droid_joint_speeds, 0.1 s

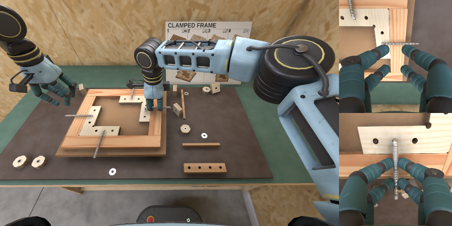R joints 102 0 -106 70 107 -79 66, 490 54 104, 0 0 -100, 100 0 0, 2, tips 19 -9 131, 19 10 131, -19 10 131, -19 -9 131. L joints 120 70 -109 104 102 -97 -57, 448 346 198, 0 0 -100, 0 100 0, 17, tips 19 17 131, 19 -17 131, -19 -17 131, -19 16 131. Torso joints 685. Base. Head 0 52. Camera 129 2 528, 61 0 -79, 0 -100 0

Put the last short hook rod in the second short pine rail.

[-0.04, -0.01, -0.02, 0.00, -0.03, 0.04, 0.01, 1.00, 0.000, 0.000, 0.000, 0.000, 0.000, 0.000, 0.000, 0.000, 0.000, 0.000, 0.000, 0.000, 0.00, 0.00, 0.00, 0.00, 0.00, 0.00, 0.00, 0.84, 0.000, 0.000, 0.000, 0.000, 0.000, 0.000, 0.000, 0.000, 0.000, 0.000, 0.000, 0.000, 0.000, 0.000, 0.000, 0.00, 0.00, 0.00]
